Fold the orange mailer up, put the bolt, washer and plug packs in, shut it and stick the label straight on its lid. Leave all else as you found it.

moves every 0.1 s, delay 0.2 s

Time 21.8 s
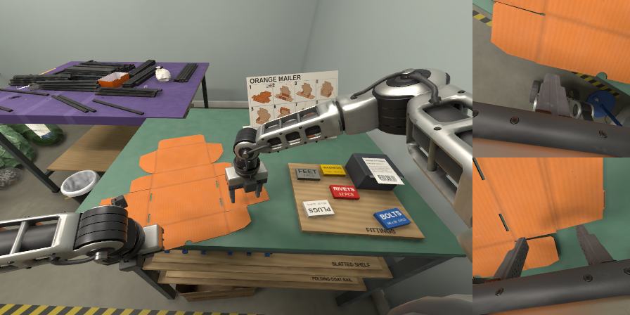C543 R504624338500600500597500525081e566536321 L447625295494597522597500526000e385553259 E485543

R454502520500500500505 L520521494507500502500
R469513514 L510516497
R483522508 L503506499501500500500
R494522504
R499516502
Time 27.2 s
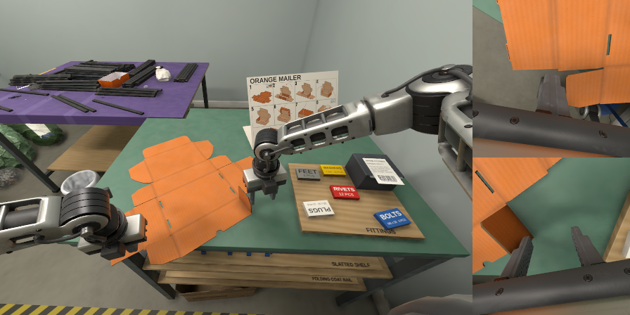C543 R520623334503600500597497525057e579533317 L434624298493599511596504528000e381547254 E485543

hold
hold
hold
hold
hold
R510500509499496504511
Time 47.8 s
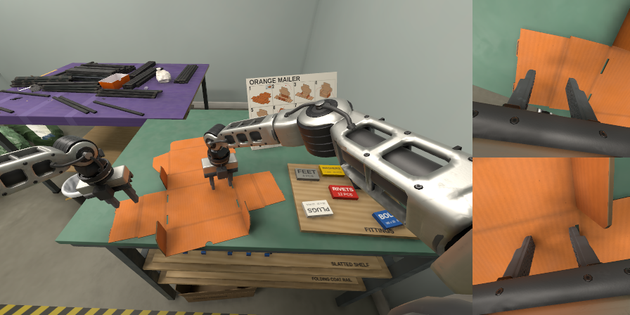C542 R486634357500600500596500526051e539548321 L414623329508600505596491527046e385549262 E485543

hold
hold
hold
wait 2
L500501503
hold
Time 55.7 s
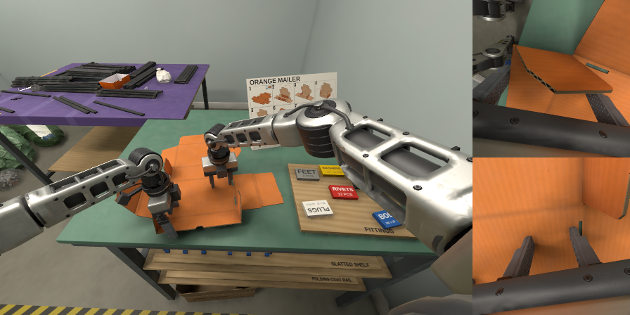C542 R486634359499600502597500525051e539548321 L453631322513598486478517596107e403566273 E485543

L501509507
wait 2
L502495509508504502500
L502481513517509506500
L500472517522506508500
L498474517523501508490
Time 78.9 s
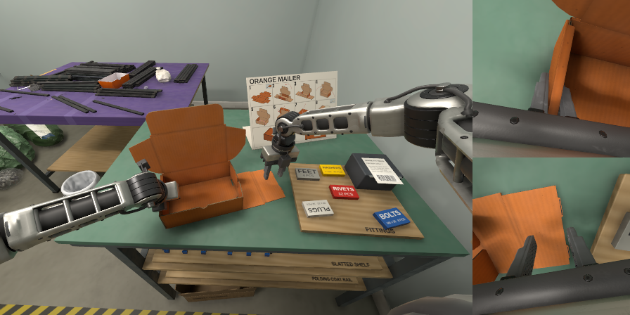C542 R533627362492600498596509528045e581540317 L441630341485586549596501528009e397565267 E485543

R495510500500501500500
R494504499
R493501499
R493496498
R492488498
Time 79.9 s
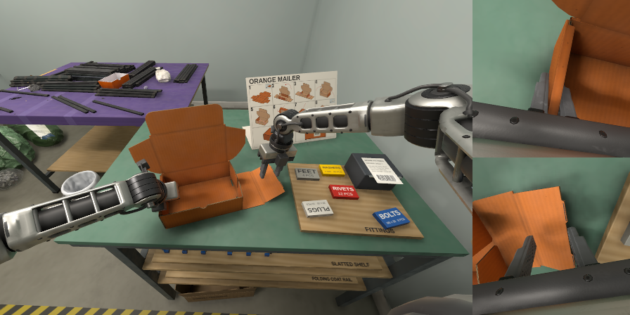C542 R528623361485599496595515527048e581540317 L440630341485586549596501528009e396565267 E485543

R459491487489499535500
R470505491492499525500
R485516495497500510492
R514523503504500485500e494491505
R537518512510500467460
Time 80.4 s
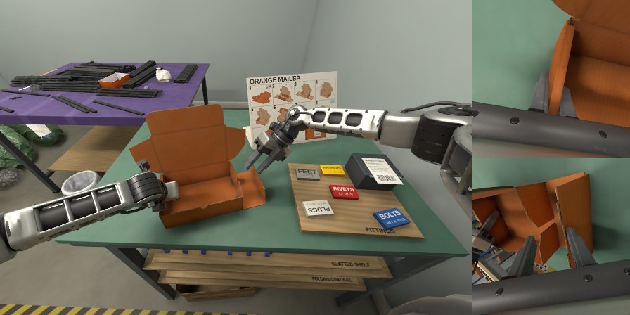C542 R512614356441579483576561522045e587546313 L441630341485586549596501528009e397565267 E485543

R532510511508500473464 L499511501
R512505505 L498511501
R498499501
R497493501
R491478499500500497500 L499511501
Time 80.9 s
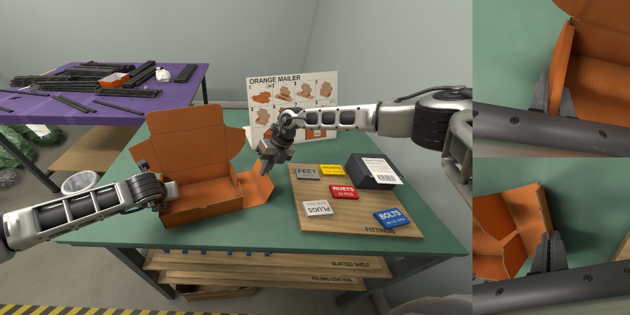C542 R523620359471595492592530526002e584540315 L440630341485586549596501528009e397565267 E485543

R481466496502500492500
R470463493503500489500
R461467490503500488500
R453476488503500487500
R453486488503500488500e451483510
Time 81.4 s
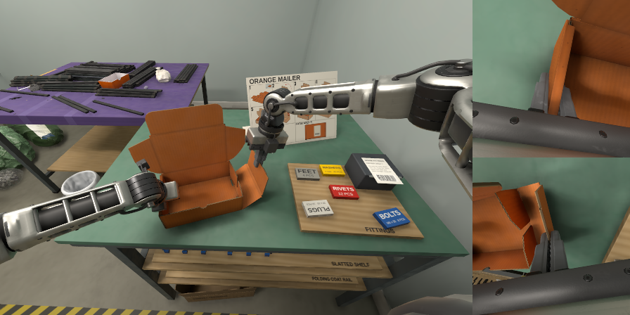C542 R515606357485599496595515527002e579532318 L440630341485586549596501528009e397565267 E485543

R472495493501500497500e474492505
R497496500498500507524
R522482507496500514500
R533467511495500516500
R524474509497500511500
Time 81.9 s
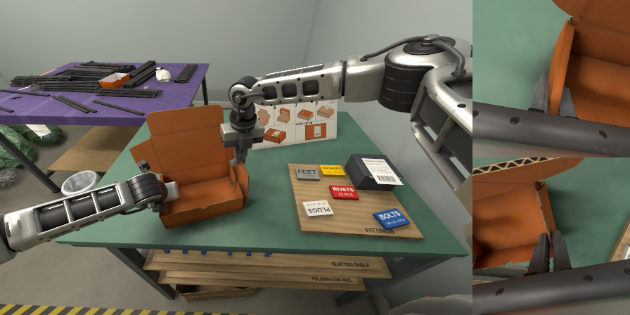C542 R503599353493600498596507527022e565526321 L440631341485586549596501528009e397565267 E485543

R508491504
hold
R499501501
hold
hold
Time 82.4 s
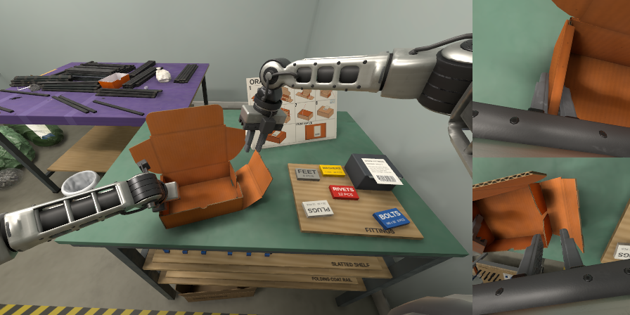C542 R511591356480598495594520527026e579525317 L440631341485586549596501528009e397566267 E485543

hold
R517513510502501508500
R534525519504503516500
R542532522505504519500
R534533520505503519504
R515541515502502517500
R495544509499502515510e497528500
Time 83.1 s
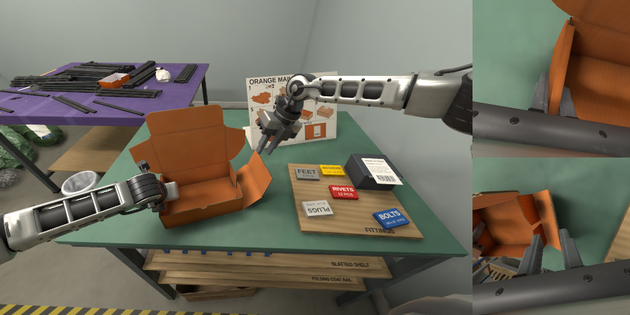C542 R523599362463593501590536525026e592533311 L440631341485586549596501528009e397565267 E485543

R473521501502503512500e495514502
R458493494506505509515e499500501
R450486489507505505500e494493505
R449496487507505502514e486491510
R451510487507504499500e475490516
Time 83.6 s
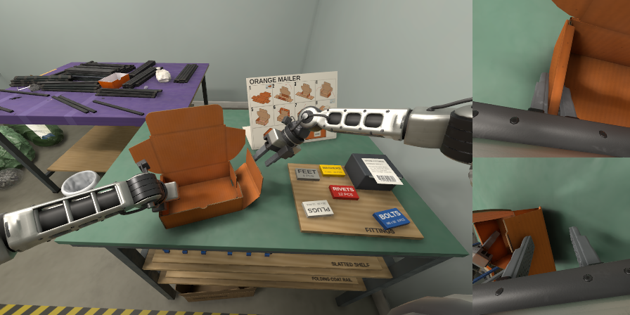C542 R517610364440580509579557523055e595542309 L440631341485586549596501528009e397565267 E485543

R455520487506503496503e466492519
R467522491507503491500
R481519495509503487489
R493517499510503483500
R500519502510502480489
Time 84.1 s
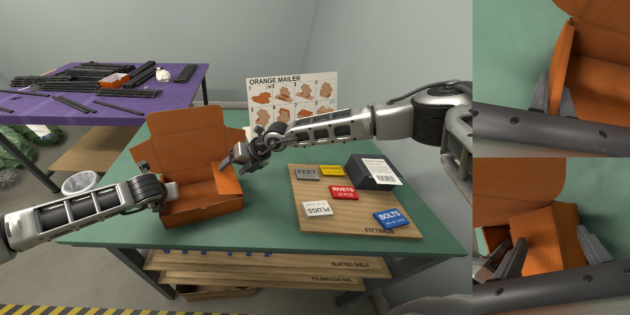C542 R494616357446581523583549525072e581538317 L440631341485586549596501528009e397566267 E485543

R503520504509501479500
R504521503508501479490
R508521504510501484483
R508517503513501490477e484508502
R506512503509501496500e495507500
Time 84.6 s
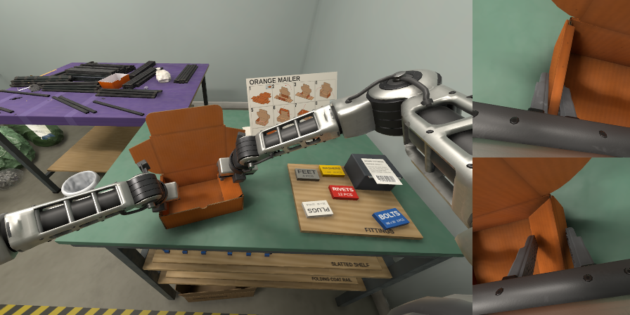C542 R493624358477589540595512528041e565537322 L440631341485586549596501528009e397566267 E485543

R503508502502500499490e499504500
R503507502499500500490e501502500
R502505501498500500492e501501500
R501504501498500500492e501501500
R500504501499500500493e500502500
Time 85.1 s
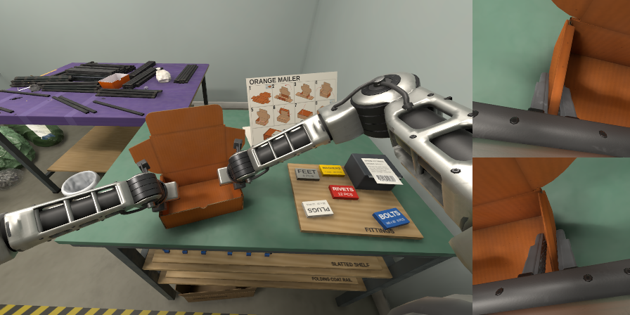C542 R496626359485584552596499528015e561538323 L440630341485586549596501528009e397565267 E485543

R500504501499500500494e500502500
R500504501499500499494e499501500
R500504501499500499494e499501500
Re499501500
hold
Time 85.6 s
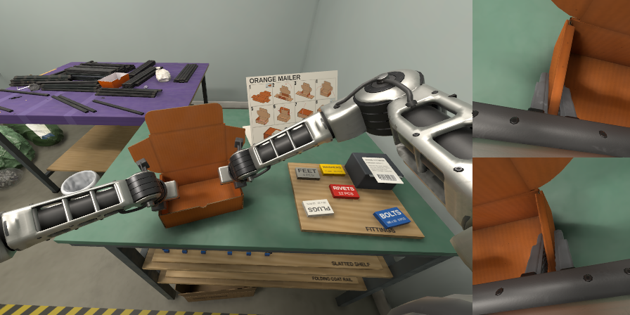C542 R496626359485584552596500528011e562537322 L440630341485586549596501528009e397565267 E485543

R499503500
hold
R498505500499500500506 L499511501503500500506
R498511500
R499518500
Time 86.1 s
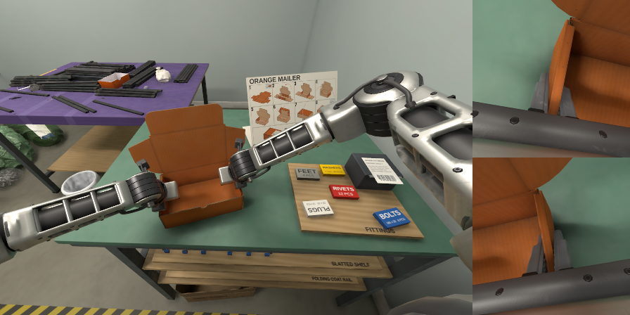C542 R497626359485584552596500528009e562537322 L440630341485586549596501528009e397565267 E485543

R499524500 L499514504
R499527500 L499517507502501501500
R499525499 L498519507
R498525499 L498520507
hold
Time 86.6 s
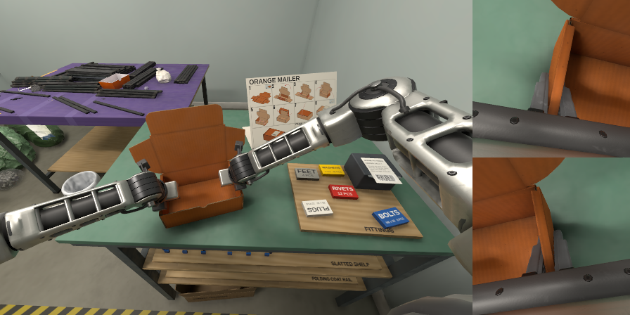C542 R496629360486584552596499527009e560540324 L440631342485586549596501528009e397566269 E485543

R499504504499500500500 L499504504499500500500
hold
hold
hold
hold
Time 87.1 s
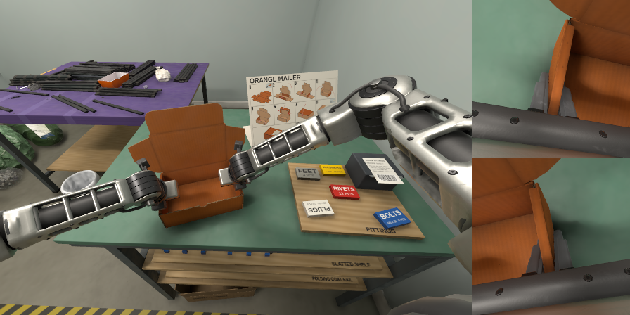C543 R497629359486586550596499528009e561539322 L440630341485586548596501528010e397565267 E485543

R500508500502500501500 L500509500502500500500
R500513500 L500513500504501500500
R500516500503500501500 L500517500
R500519500 L500520500
R500520500 L501521500
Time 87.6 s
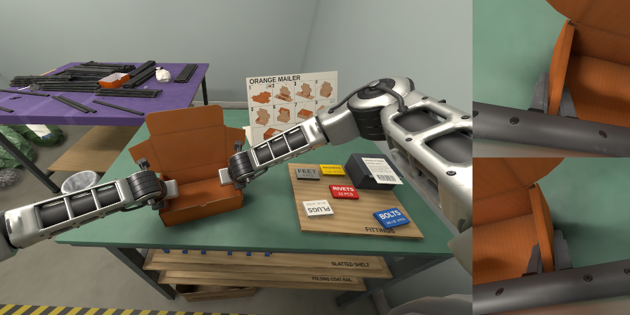C542 R496630360486586550596500527009e560540323 L440630342485586548596500528010e397565268 E485543

R501521500502500501519 L500521500503501501519
R502521500502500499500 L499522499502501502500
R503521501503500496509 L497522499501500505500
R504521501505500494500 L496522498501500507500
R505521502505500494500 L496522499501500507500
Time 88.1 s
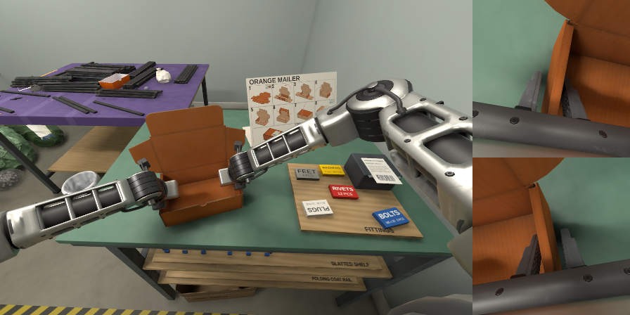C542 R496630361486586550596500528028e560540323 L440631343485586549596501527029e397565269 E485543

R504522502504501495500 L496523499501500506500
R504522502504501496500 L496523499502499506500
R503522502504501497500
R503522501
R503522501504501499500
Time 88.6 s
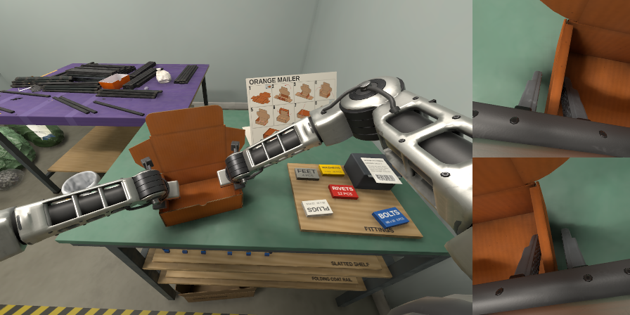C542 R497630361493586551595491528030e557540324 L439631343479586547596509527029e399565271 E485543

hold
hold
R499509501503501503496 L500511503503499498497
R497496500502501507500 L502497506505499495500
R496479500502501508500 L502479507506499495500
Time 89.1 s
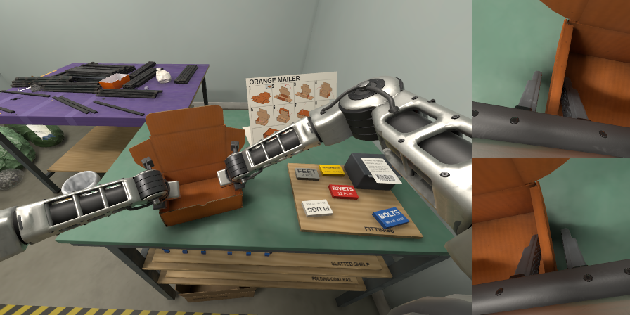C542 R497630361493586551595491529030e557540324 L439631343479586547596509527029e399565271 E485543

R497463500501501505504 L502465504502500495505
R501458499491501499500e511475498 L501458499491500494500e494488499
R503461497480501495500e507482499 L501462495480499493500e501474512
R511467493475505495522e510490498 L497465490476498492496e501468515
R535477486475516497500 L485464481479494492500e492474502
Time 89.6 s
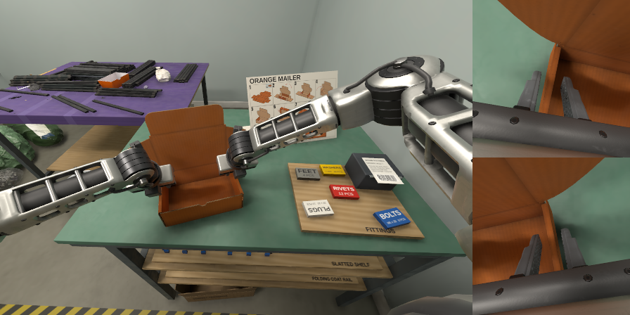C542 R497615359489590542596499527030e564532322 L440616342488590542596500528031e396561268 E485543

R555486480477526498514 L473469472484490493496
R562491479482530499500 L464475471489487495500
R563496480487530500500 L460483471491486496496
R564501481493529500500 L458486471493485497500
R564505481497527500504 L457487471494484497496
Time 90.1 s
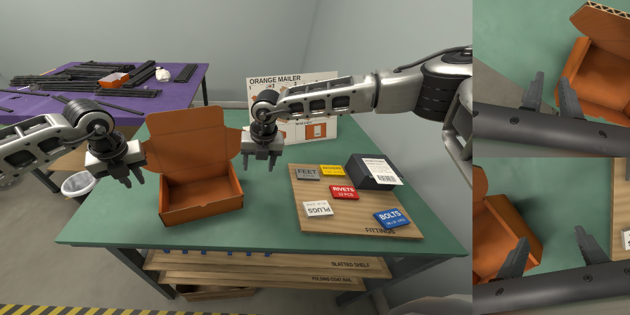C542 R520605350499600505599501490066e579528317 L428600330496599511590498543019e390549267 E485543

R562506481499526500500 L457487471494484497500
R562506481500527500500 L463490476495486498496
R562505481500527500500 L480495487497493499500
R552505484500522500500 L495499496499498500497
R529503492499512500500
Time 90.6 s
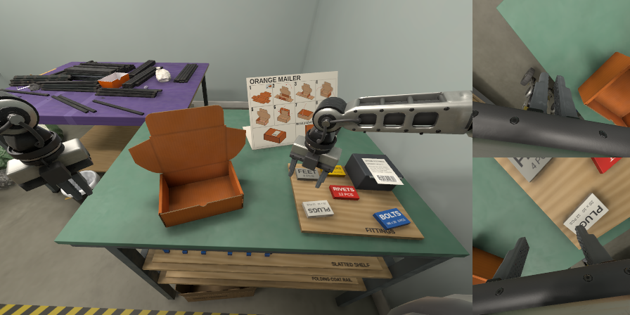C542 R554607339499600501582501442070e606530300 L407593316500600501576499566011e379545251 E485543

R508502498499503499503 L500502501500500500497
L499502501
hold
R500500500500500500500
hold
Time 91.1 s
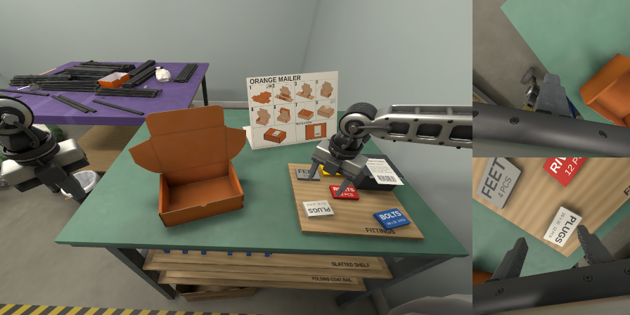C543 R564608336500600501572500431073e615532289 L407593316500600501575499566000e378544250 E485543

hold
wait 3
L500500498
L500499497
hold
hold
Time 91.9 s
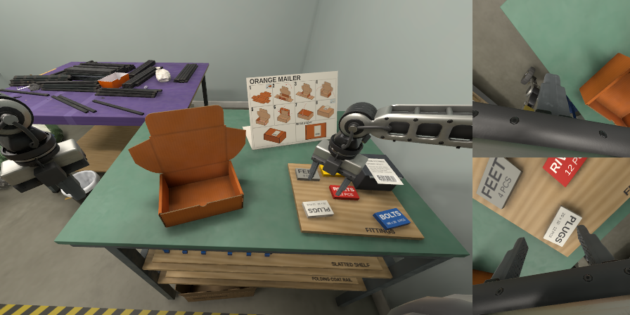C543 R564608336500600501572501431073e615532289 L407593316500600501575499566000e378544250 E485543

R500500500
R501500499
L500500499 B500500502
R501500499 L499500498 B500500504
R502500499500501500500 L498501498 B500500505
R503500499 L498501498500499500500 B500500506
R504500498500501500500 L498500498 B500500508
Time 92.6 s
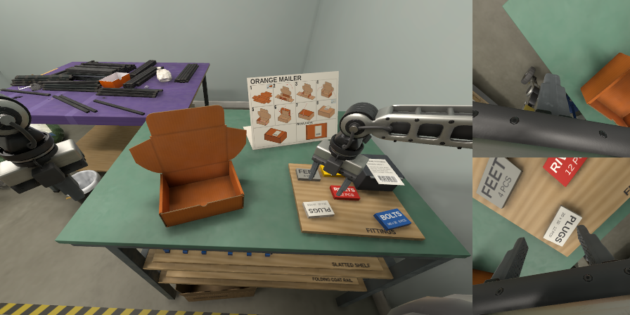C543 R564608336500600501572501431073e615532289 L407592315500600501575499566000e377544249 E485543

R505500497500501500500 L497500497 B500500510
R506500496500502500500 L497500497500499500500 B500500512
R508500496500502500500 L497500498 B500500513
R509500495500502500500 L498500498 B500500514
R510500494500502500500 L498500498 B500500515
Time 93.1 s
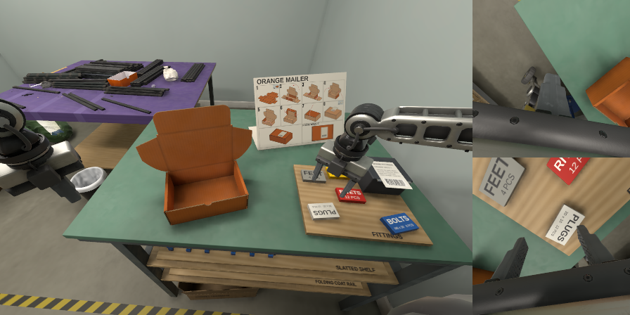C542 R567608335500600501570501429073e616533286 L405593314500600501574499567000e377544247 E485543

R511500493500503500500 L499500498500499500500 B500500517
R512500493500503500500 L498500498 B500500518
R512500492500503500500 L498500498 B500500519
R513500491500504500500 L498500498 B500500520
R514501490500504500500 L498500498500499500500 B500500521
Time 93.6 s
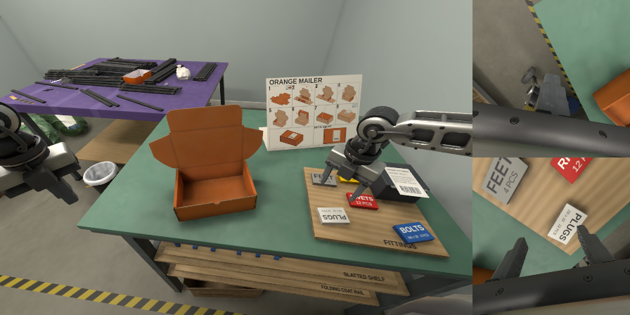C543 R572608331500600501567501426073e620534280 L404593313500600501574499568000e376544246 E485543

R515501490500504500500 B500500522
R516500489500504500500 L499500499 B500500522
R516500488500504500500 L499500499 B500500523
R516500487500505500500 L499500498 B500500524
R516500487500505500500e504507478 B500500524
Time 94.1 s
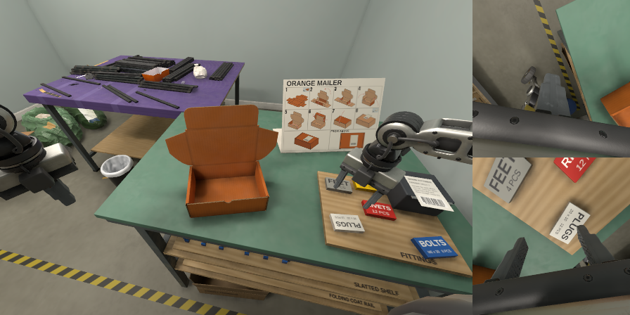C543 R580608326500600501561501421073e623536270 L403592312500600501573499568000e376544245 E485543

R516500487500505500500e504509477 L499500499 B500500524
R516500486500504500500 B500500525
R517500485500504499500 L499500500500499500500 B500500525
R517500485499505499500 B500500525
R516501484499505500500 B500500524
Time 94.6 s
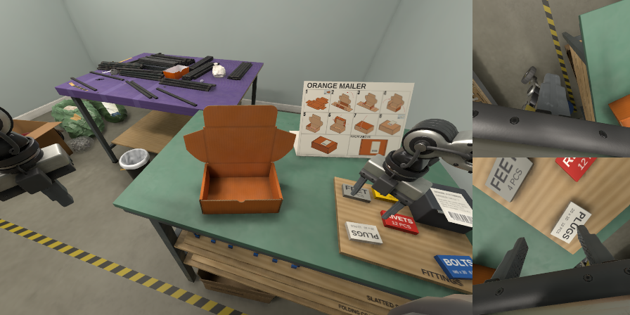C543 R589608319499600501554501416073e626539258 L403592311500600501573499568000e375544244 E485543

R516501484500505500500 B500500524
R516500484500505500500 L501500500 B500500524
R515500484500505500500 B500500524
R514500484500505500500e497508477 B500500523
R514500484500505500500 L501500501 B500500522
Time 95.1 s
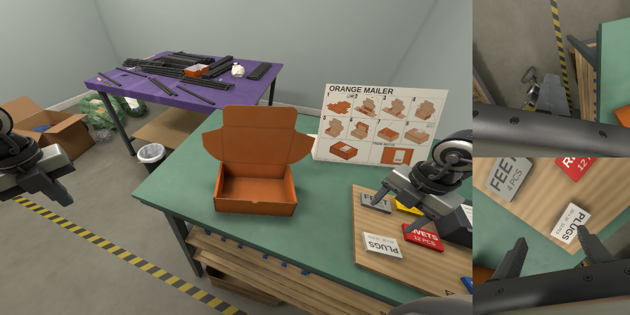C542 R597608310500600501546501411073e627541245 L403592311500600501572499569000e376544244 E485543

R513500484500505500500 L501500501500501500500 B500500521
R513500484500504500500 L501500501 B500500520
R512500484500504500500 L501500501 B500500520
R511500485500504500500 L501500502 B500500519
R510500486500504500500e494504483 L501500502 B500500517
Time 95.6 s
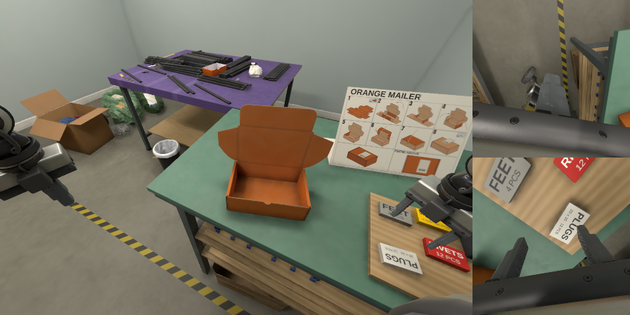C543 R605608302500600501538501408073e625543232 L403592311500600501573499568000e376544245 E485543

R510500486500504500500 L502500502500501500500 B500500516
R509500487500504500500 L502500502 B500500515
R508500488500503500500 L502500502 B500500513
R507500489500503500500 L502500502 B500500511
R507501490500503500500 L502500502500501500500 B500500510
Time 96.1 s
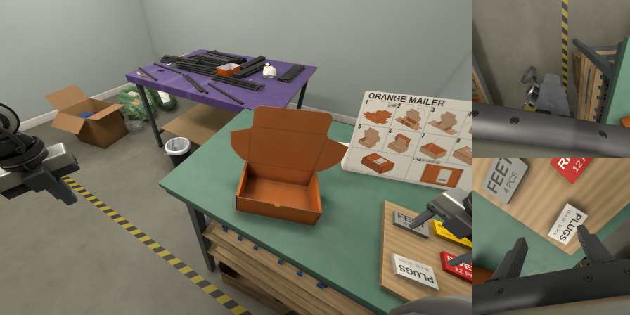C542 R610608294500600501531501405073e622545223 L404593312500600501574499568000e376544246 E485543

R506500491 L502500502 B500500509
R505500492499502500500e497501492 L502500502 B500500508
R504500493499502500500e497503493 L502500502500501500500 B500500506
R504500494500502500500 L503500503 B500500504
R503500495 L503500503
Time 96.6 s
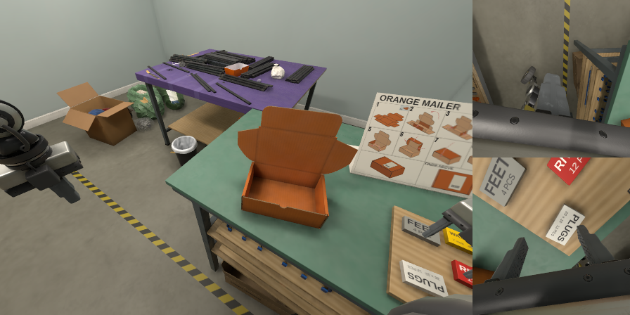C542 R614608289500600501527501404073e620544217 L405592314500600501574499567000e377544247 E485543

R502500496 L502500503500501500500
R502500497500501500500 L502500502
L502500501
hold
hold
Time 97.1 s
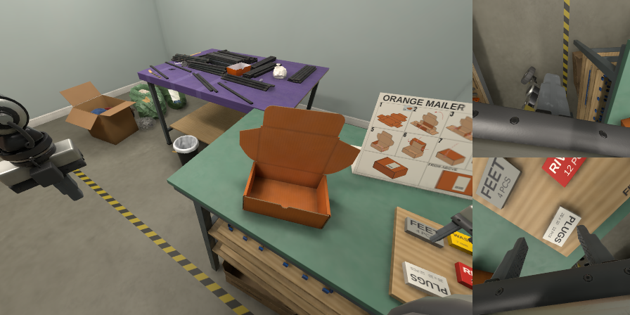C543 R615608286500600501525501403073e618544214 L406592315500600501575499566000e377544249 E485543

R517504481500508500500
R534507462500516500500e485475470
R541508452500519500500e485458473 Le500500500
R541508454499518500500e488456482
R541508455499518500500e491458492
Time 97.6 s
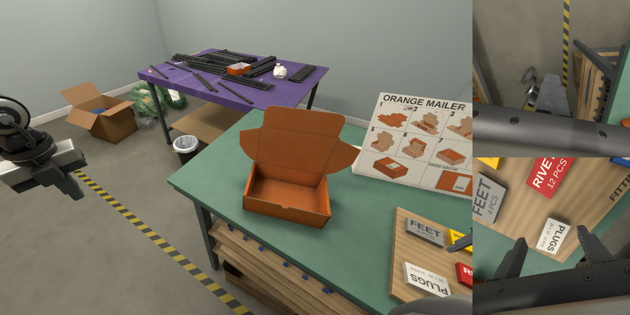C543 R622609278500600501513501401073e615540207 L407592315500600501575499566000e378544249 E485543

R541508454500519500500e495459502
R541508454500519500500e497468505
R538507457499518500500e499484504
R524504474499511500500e500495502
R508501491
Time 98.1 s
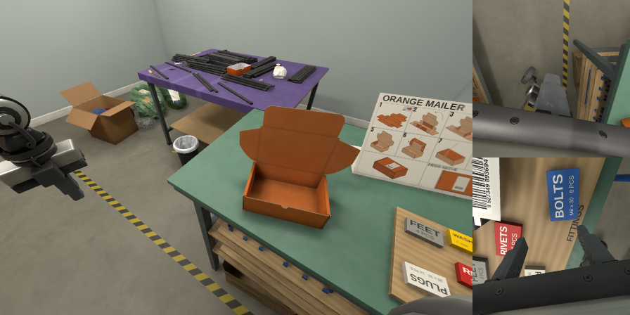C542 R644614253500600500478500402073e611518204 L407592315501600501575499566000e378544249 E485543

R500500500500500499500
hold
hold
R499521500500500500496e509499513
R499538500500501500500e518502526
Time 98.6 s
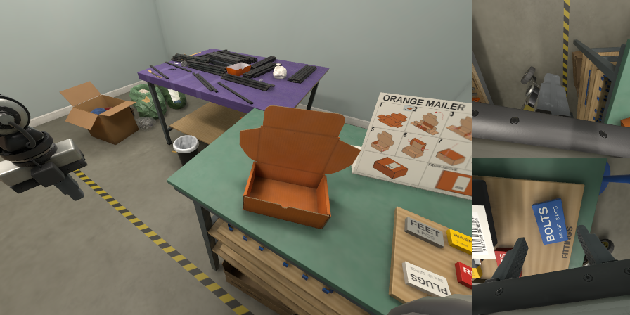C543 R651614246500600500469500405073e610517204 L407592315501600501575499566000e378544249 E485543

R500536500500501500496e517503526
R500523499e512502520
R500511499500500500496
R500504500
R500501501500500500496
